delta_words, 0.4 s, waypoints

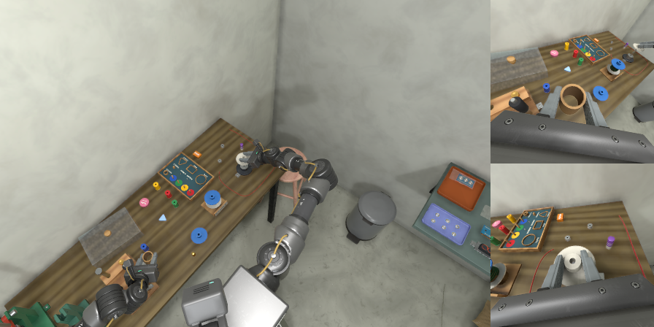R -50 1275 835, -73 57 38, 46 0 89, 32. L -419 1169 303, -7 59 80, 100 0 9, 40. Base. Camera 1392, -3 85 53, 100 3 0

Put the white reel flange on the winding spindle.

R down 46 tipaway 0 close 3 L right 0 close 2
